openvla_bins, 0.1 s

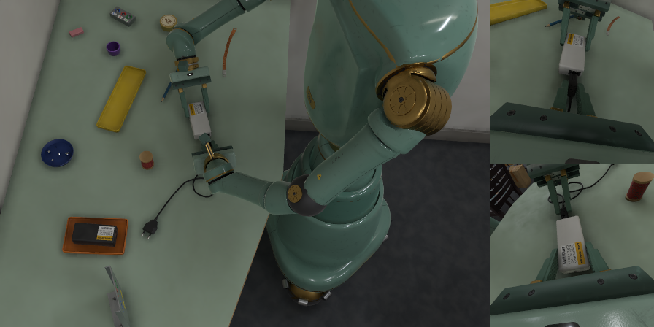R -140 -152 1829, 19 97 15, -97 21 -14, 50. L -103 -49 1776, -20 -42 89, 97 -19 13, 17. Base. Camera 1551, 2 -49 -87

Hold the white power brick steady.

128 128 128 128 128 128 92 127 126 129 128 128 128 0 128 128 128
